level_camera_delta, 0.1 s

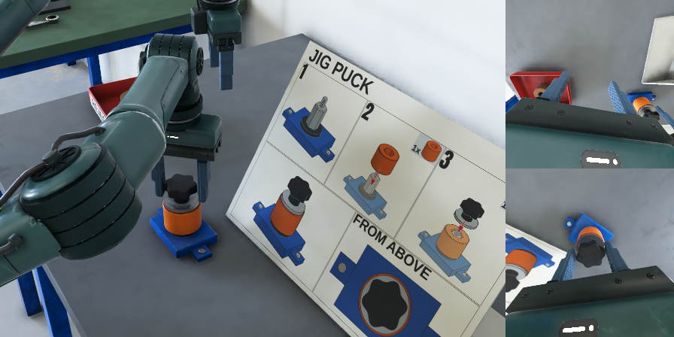R -94 582 749, 0 100 0, -98 0 19, 53. L -46 520 1000, 0 100 0, 25 0 -97, 74. Base. Camera 1520, 1 59 81, 100 -2 0

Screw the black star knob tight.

R500500500500443500500 L500500500 B500500500
